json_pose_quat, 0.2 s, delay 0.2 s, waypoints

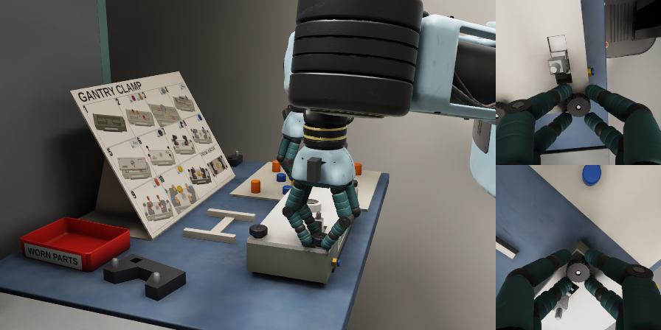R 425 -144 75, 0 0 -100, -76 -65 0, 13, tips 19 -15 131, 19 15 131, -19 15 131, -19 -15 131. L 329 146 76, 0 0 -100, -99 13 0, 13, tips 19 15 131, 19 -15 131, -19 -15 131, -19 15 131. Base. Camera 200 834 370, 32 -91 -26, -94 -33 0
{"right": {"position": [0.425, -0.144, 0.075], "rotation": [0.000, 0.908, -0.419, -0.001], "gripper": 0.013, "thumb": [0.019, -0.015, 0.131], "index": [0.019, 0.015, 0.131], "middle": [-0.019, 0.015, 0.131], "ring": [-0.019, -0.015, 0.131]}, "left": {"position": [0.329, 0.146, 0.076], "rotation": [0.000, 0.659, -0.752, 0.000], "gripper": 0.013, "thumb": [0.019, 0.015, 0.131], "index": [0.019, -0.015, 0.131], "middle": [-0.019, -0.015, 0.131], "ring": [-0.019, 0.015, 0.131]}, "base": [0.000, 0.000, 0.000]}

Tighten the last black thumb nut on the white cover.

{"right": {"position": [0.424, -0.144, 0.075], "rotation": [0.001, 0.993, 0.114, -0.001], "gripper": 0.031, "thumb": [0.019, -0.024, 0.131], "index": [0.019, 0.024, 0.131], "middle": [-0.019, 0.024, 0.131], "ring": [-0.019, -0.023, 0.131]}, "left": {"rotation": [-0.002, 0.866, -0.500, 0.001], "gripper": 0.031, "thumb": [0.019, 0.024, 0.131], "index": [0.019, -0.024, 0.131], "middle": [-0.019, -0.024, 0.131], "ring": [-0.019, 0.023, 0.131]}}
